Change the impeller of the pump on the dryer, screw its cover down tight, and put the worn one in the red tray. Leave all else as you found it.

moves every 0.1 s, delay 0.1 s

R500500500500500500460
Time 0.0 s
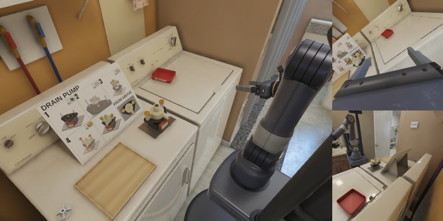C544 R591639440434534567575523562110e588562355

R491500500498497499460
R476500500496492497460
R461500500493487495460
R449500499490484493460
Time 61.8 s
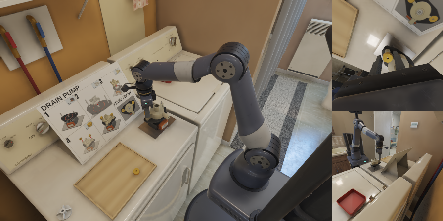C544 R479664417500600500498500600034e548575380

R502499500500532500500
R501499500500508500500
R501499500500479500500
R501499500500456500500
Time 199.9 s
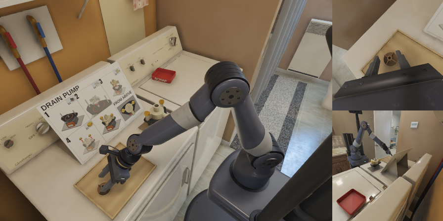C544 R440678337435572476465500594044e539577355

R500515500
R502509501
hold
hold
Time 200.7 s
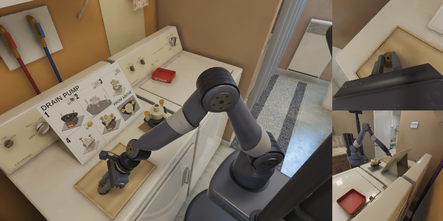C544 R439685337434572476466500594019e535580355

hold
hold
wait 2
R501491501
R502481503
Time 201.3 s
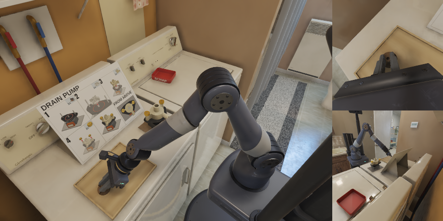C544 R439684337435572476466500594016e535580355

R504473513500502501500
R507471525500504500500
R512471541500507500500
R516475554500510500500
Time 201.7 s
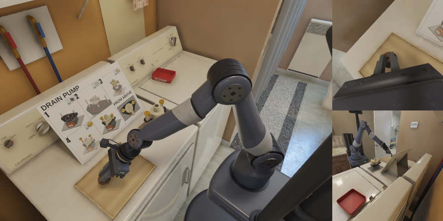C544 R441673345433572479470500595016e542575357

R517480560500511500500
R518485563501512500500
R518489564501513500500
R519490565500513500500
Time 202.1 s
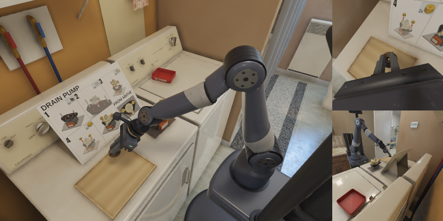C544 R448665370431571491486500599016e552570364

R519492565500513500500
R519494566500514500500
R519495565500514500500
R520496566501513500500
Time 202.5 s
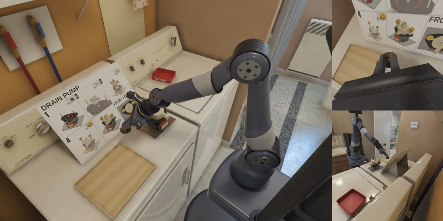C544 R456662399430571504506501600016e558568370

R519497564501513500500
R519498564501513500500
R519498565500513500500
R519499565500513500500
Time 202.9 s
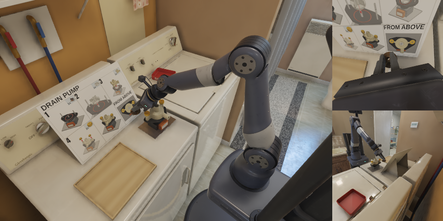C544 R464661426432571517525500597016e560569377

R520500565501512500500
R520500563501511500500
R520500564500511500500
R520501565500511500500
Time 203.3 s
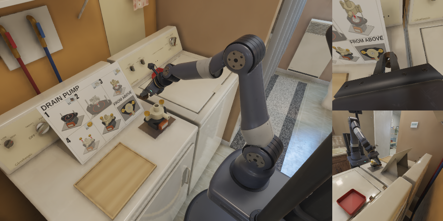C544 R473661458437572530543501590016e559573390

R520502564501511500500
R519503562501510500500
R519503562501509500500
R519504562500509500500
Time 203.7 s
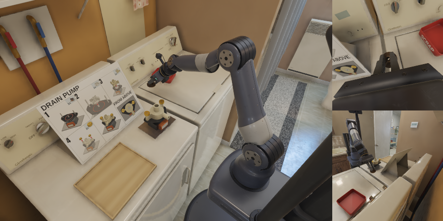C544 R480662482442572538555500584016e559578399

R520504561500509500500
R520506563501508500500
R520507562501507500500
R519508560501508500500
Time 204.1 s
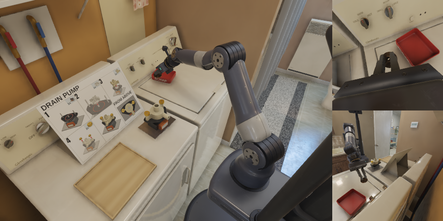C544 R489665513447572545565500576016e558592418

R518510556501507500500
R516512550500506501500
R511513535500504501500
R507513521501502500500
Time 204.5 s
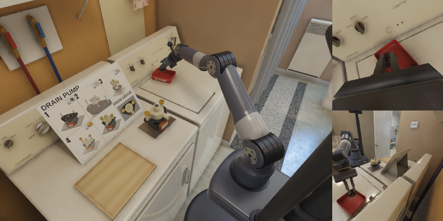C544 R495670533451572549571501570016e558605429

R503507509501501500500
hold
hold
hold
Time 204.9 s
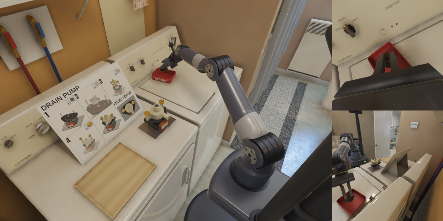C544 R496673537452572550572500569016e558611432

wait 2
R500499498
hold
R500499498
hold
R500499499
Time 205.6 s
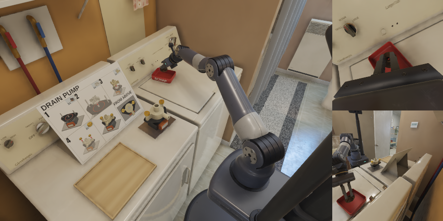C544 R495673537452572550572500569016e558611432

hold
R501502496
R501508491500499500500
R500513491
R500517495
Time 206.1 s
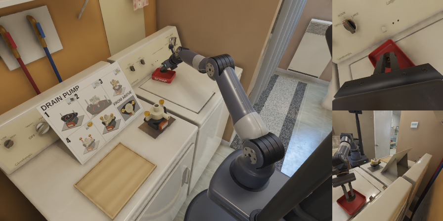C544 R495676534451572550572500570016e558609431

R501518498
R501516499
R501510499
R500504499
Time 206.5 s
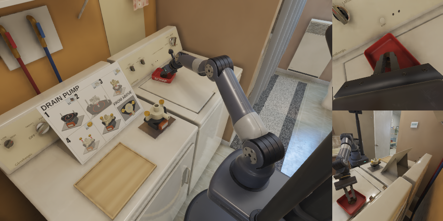C544 R496683534451572550572500570016e557612433

R500500499
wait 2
R501500499
R501502499
R501503499
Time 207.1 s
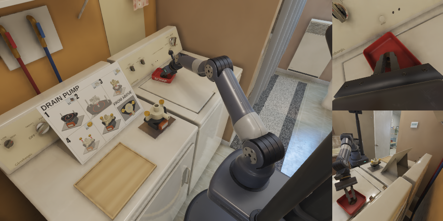C544 R495684534451572550572500570016e557612433

R500504499
R500504499
R500504499
R501504499
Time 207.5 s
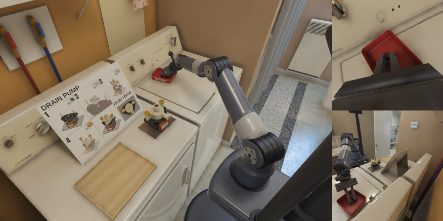C544 R495686534451572550572500570016e557613433

R501499499
hold
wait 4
R500499500500500500515
R501499500501500500510
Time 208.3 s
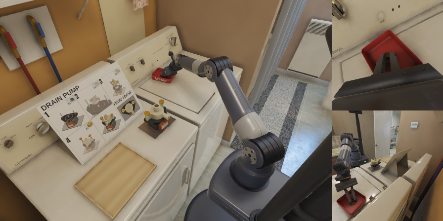C544 R495686534451572550572500570016e557613433

R501499499
hold
hold
hold
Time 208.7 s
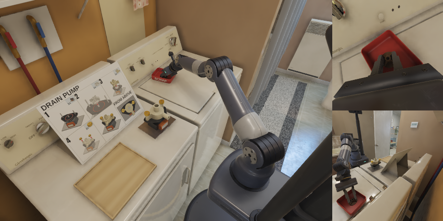C544 R495686534451571550572500570026e557612433

R503491497
R505483495500500500524
R506475493
R507470491499499500500
R509462485499498500500
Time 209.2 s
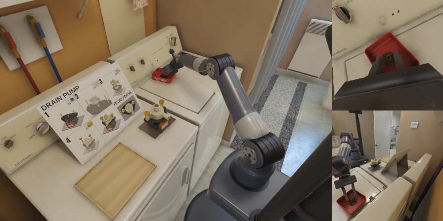C544 R497678532451571550572500570044e559605429

R512457478500497500500
R515456469500496499500
R518461463499495499500
R517471461499495499500
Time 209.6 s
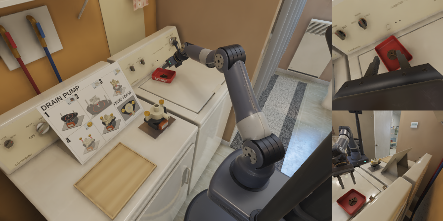C544 R502662523450572548569500573050e563593422

R515484465
R511496473499498500500
R508504483499498500500
R504505492
